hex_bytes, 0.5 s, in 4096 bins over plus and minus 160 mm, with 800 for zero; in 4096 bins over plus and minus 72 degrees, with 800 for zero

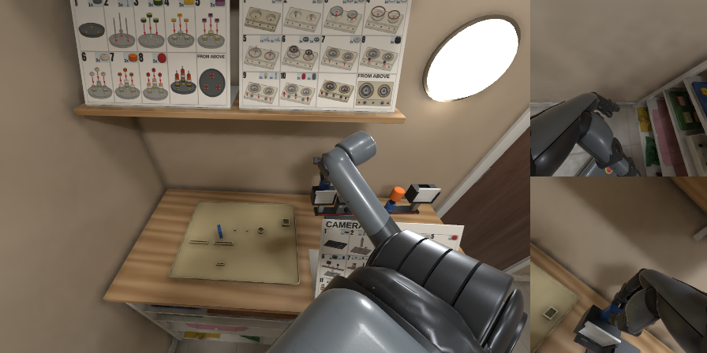R 210 471 515, 0 100 1, 4 -1 100, 8, tips 17 33 124, 24 57 125, 6 58 124, -14 43 57. L -358 932 -129, 41 60 69, 81 -59 3, 96, tips 17 13 122, 29 -106 123, 6 -107 125, -18 -107 121. Base. Head -40 42. Camera 1657, 0 67 74, 100 0 0

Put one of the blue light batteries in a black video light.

7F47F7897800800800FFF8178007FC800800800800800800800800800800800800800800800000800800800800800800800800800800800800800800800800800
